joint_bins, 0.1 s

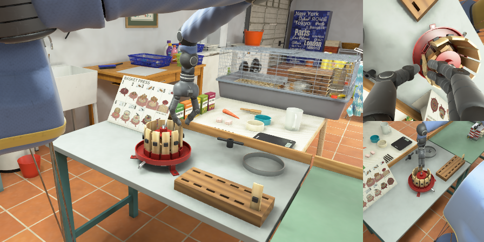R joints 102 18 -116 104 -65 8 23, 700 15 993, -4 3 -100, -88 48 5, 17, tips 0 -20 176, 15 19 178, -15 20 178. Torso joints 823. Base. Camera -22 -906 1415, 58 74 -34, 80 -60 4

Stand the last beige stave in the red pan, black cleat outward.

131 134 127 132 127 130 121 36 128 128 128 128 128 128 128 128 128 127 128 128 128
